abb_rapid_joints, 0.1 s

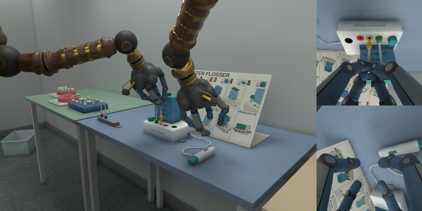R joints 53 75 -132 99 22 -48 -26, 701 -318 112, 52 -6 -85, -33 90 -27, 60, tips 0 -40 179, 40 0 179, 0 40 179, -40 0 178. L joints -21 13 -17 91 -17 -77 -6, 695 -78 160, 56 0 -83, -59 70 -40, 0, tips 0 9 179, 10 0 180, 0 -9 180, -8 0 180. Torso joints 584. Base. Camera 33 -781 365, 66 71 -23, 73 -68 -1
T_ROB_R: MoveAbsJ [52.8,74.7,-132.0,98.9,22.1,-48.4,-26.2], vmax, fine, tool0;
T_ROB_R: g_MoveTo 60.0;
T_ROB_R: Set_thumb [0.0,-39.8,178.5];
T_ROB_R: Set_index [39.6,0.3,178.7];
T_ROB_R: Set_middle [0.3,39.9,178.7];
T_ROB_R: Set_ring [-39.5,0.2,178.5];
T_ROB_L: MoveAbsJ [-20.7,13.4,-17.4,91.2,-17.2,-76.6,-6.1], vmax, fine, tool0;
T_ROB_L: g_MoveTo 0.0;
T_ROB_L: Set_thumb [0.0,8.7,179.1];
T_ROB_L: Set_index [9.8,-0.2,179.8];
T_ROB_L: Set_middle [0.4,-9.3,179.9];
T_ROB_L: Set_ring [-8.1,-0.1,180.1];
Set_torso [583.7];
Set_base [0.0,0.0,0.0];

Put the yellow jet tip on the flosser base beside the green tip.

T_ROB_R: g_MoveTo 59.9;
T_ROB_R: Set_thumb [0.0,-39.7,178.3];
T_ROB_R: Set_index [39.7,0.3,178.7];
T_ROB_R: Set_middle [0.3,39.3,178.6];
T_ROB_R: Set_ring [-39.6,0.2,178.4];
T_ROB_L: MoveAbsJ [-20.7,13.2,-17.3,91.0,-17.4,-75.9,-5.1], vmax, fine, tool0;
T_ROB_L: Set_thumb [0.0,-2.2,172.6];
T_ROB_L: Set_index [-7.8,0.0,169.0];
T_ROB_L: Set_middle [1.0,7.7,169.8];
T_ROB_L: Set_ring [9.8,-0.8,169.1];
Set_base [-0.1,-0.1,0.0];
